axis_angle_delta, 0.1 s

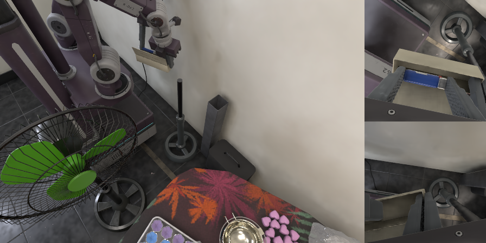R 301 -265 225, 22 9 -97, 37 -93 0, 2. L 272 -165 259, -32 -14 -94, 37 -93 1, 70. Camera -121 -847 869, 35 42 -84, 76 -65 0

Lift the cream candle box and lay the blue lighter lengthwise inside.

right gripper: 0.0
left position: -0.5 -0.2 -1.4; rotation: 0.58 -0.49 -0.65 0.5; gripper: 6.0
